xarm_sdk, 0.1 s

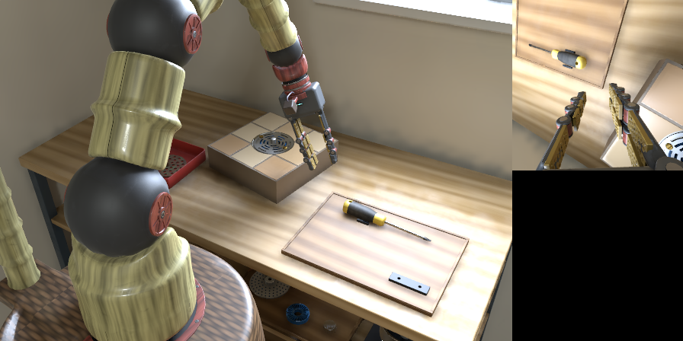R 684 65 116, 1 -38 -93, -31 88 -36, 40. Base. Camera -290 -450 849, 66 48 -57, 57 -82 -3
arm.set_servo_cartesian([684.5, 64.8, 116.1, -158.6, -6.2, -162.9])
arm.set_gripper_position(256)
base.move(0.0, 0.0, 0.0)

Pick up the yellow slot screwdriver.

arm.set_servo_cartesian([674.6, 37.2, 115.8, -157.9, -17.7, -142.0])
